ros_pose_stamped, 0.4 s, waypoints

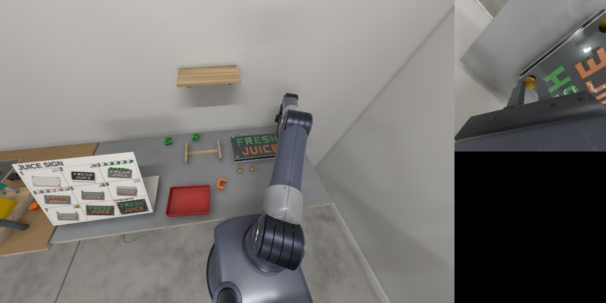R 669 -286 56, 0 0 -100, -92 39 0, 25. Base. Head -8 52. Camera 16 142 749, 61 -8 -79, -14 -99 0
pose: {position: {x: 0.6693, y: -0.2861, z: 0.0564}, orientation: {x: 0.551, y: -0.835, z: 0.000, w: 0.002}}
gripper: {position: 0.0249}
base: {forward: 0.0000, left: 0.0000, turn_left: 0.000}
head: {pan: -0.139, tilt: 0.909}

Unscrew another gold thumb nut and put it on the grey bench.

pose: {position: {x: 0.6704, y: -0.2855, z: 0.0565}, orientation: {x: 0.861, y: -0.509, z: 0.000, w: 0.002}}
gripper: {position: 0.0151}
head: {pan: -0.138, tilt: 0.909}
